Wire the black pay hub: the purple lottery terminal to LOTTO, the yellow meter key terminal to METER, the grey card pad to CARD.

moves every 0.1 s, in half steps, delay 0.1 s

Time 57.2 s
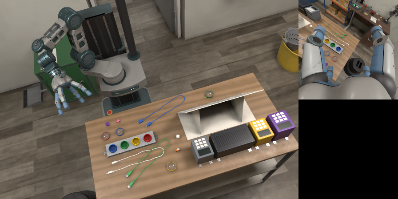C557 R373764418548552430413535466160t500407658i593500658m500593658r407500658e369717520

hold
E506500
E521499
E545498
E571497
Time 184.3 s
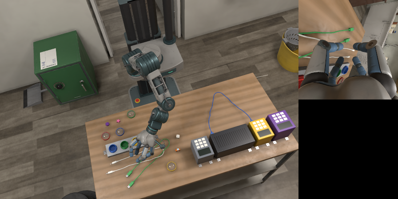C557 R446828368449563442417445514046t500467658i533500658m500533657r467500658e470736449

R491504490t500503499i495500499m500496499r504500499
R479512472t500513495i481500493m500482493r519500493
R464524454t500505499i493500498m500493498r507500498
R456530442501500498500t500513495i481500491m500481491r520500491
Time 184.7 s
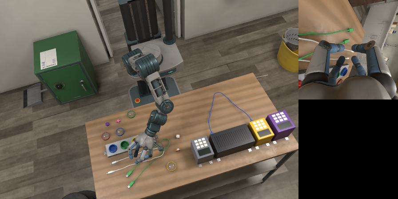C557 R443830364448563442418445514029t500475655i522500655m500523654r477500654e469738448

R455534444501500498500t500499501i499500501m500500501r500500501
R462534453501500498500t500507497i488500495m500489495r512500495
R474534466t500492504i513500506m500512506r488500506
R483532478
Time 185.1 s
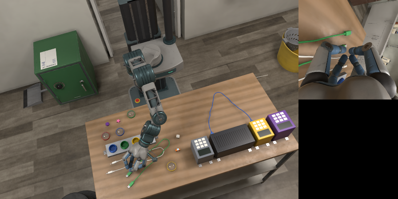C557 R434837354449564443417446513015t500480654i513500652m500515651r486500651e464745439

R490528487r487500505
R494524493
R497516497
hold
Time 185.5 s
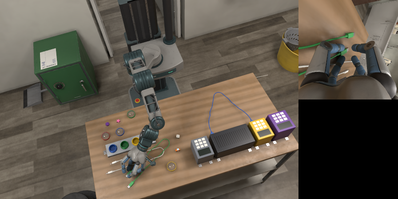C557 R432843351449564443417446513036t500473657i527500657m500527657r473500657e463751436

hold
R498508499t500504500i495500500m500496500r504500500
R498512499
Rt500504500i495500500m500496500r503500501
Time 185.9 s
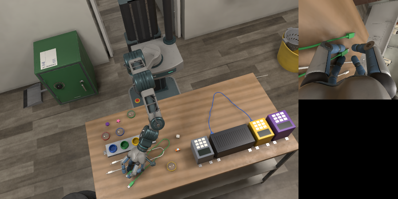C557 R432843351449564442417446513031t500476657i526500658m500526657r476500656e463751435

R498508499t500498501i495500500m500496500r497500501
R498508499502498501500i496500500m500496500
Rt500500501i498500499m500499499r501500500
Rt500503499i495500497m500495498r505500499
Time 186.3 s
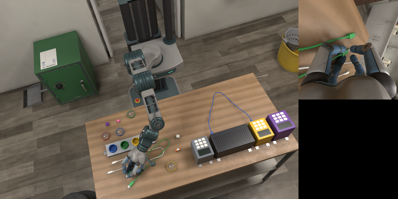C557 R432844351449564442417446513024t500478657i520500657m500521657r478500656e463752435

R497506501t500505498i491500496m500492496r509500497
R497496501e493502508
R499482502e494492510
R501458503i500500499m500500499r506500498
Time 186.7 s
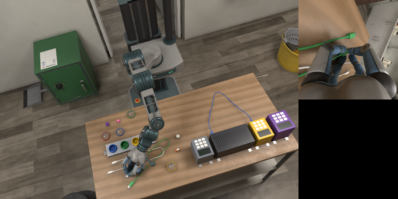C557 R432843351449564442417446512016t500479656i512500654m500514654r479500656e462752436

R506444507t500501500i505500502m500504502r503500499
R505458504i506500502m500505502r502500499
Rt500501500
hold
